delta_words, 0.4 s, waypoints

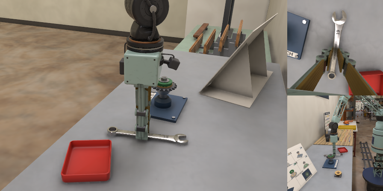R 6 429 625, 0 100 0, -16 0 -99, 19. Camera 457, 1 46 89, 100 -2 0

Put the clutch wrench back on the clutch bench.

R left 1 down 4 tipaway 0 open 16
